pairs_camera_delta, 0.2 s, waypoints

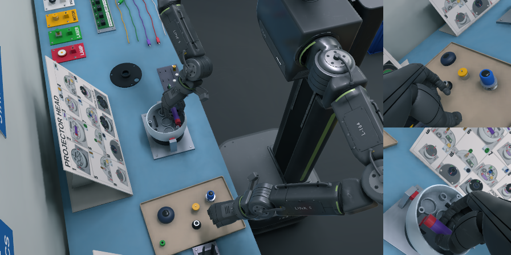R -54 -42 1357, 9 55 83, -95 29 -9, 13, tips 12 25 104, 20 51 105, 5 51 105, -8 36 47, -18 35 43. L 83 252 1205, -2 40 92, 99 -10 6, 19, tips 12 -17 104, 13 -61 106, 5 -36 63, -8 -34 56, -18 -33 50. Base. Camera 1202, 0 -55 -83

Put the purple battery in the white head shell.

R: position x=+0 y=+1 z=+7 rotation rx=-3.3 ry=+0.8 rz=-0.5 grip=-13 thumb thumb_x=+1 thumb_y=+13 thumb_z=-4 index index_x=-1 index_y=-6 index_z=-2 middle middle_x=+0 middle_y=-6 middle_z=-3 ring ring_x=-1 ring_y=+1 ring_z=+0 little little_x=+0 little_y=-1 little_z=+1 | L: position x=-59 y=-25 z=+16 rotation rx=-0.1 ry=+0.0 rz=+0.0 thumb thumb_x=+1 thumb_y=+0 thumb_z=+0 index index_x=+0 index_y=+1 index_z=-1 middle middle_x=+0 middle_y=+0 middle_z=-1 ring ring_x=+1 ring_y=+0 ring_z=-1 little little_x=+0 little_y=+0 little_z=+0 | base forward=+0 left=+0 turn_left=+0.0
